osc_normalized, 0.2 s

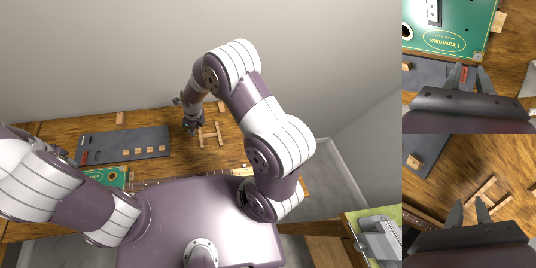R 396 -30 108, 0 0 -100, 80 -60 0, 31. L 298 494 101, -2 0 -100, 0 100 0, 36. Base. Camera 6 -7 786, 47 -7 -88, -14 -99 0

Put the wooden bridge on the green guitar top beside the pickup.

[0.003, 0.001, -0.001, 0.000, 0.000, 0.000, 0.34, 0.215, -0.022, -0.032, 0.000, 0.000, 0.000, 0.23, 0.000, 0.000, 0.000]
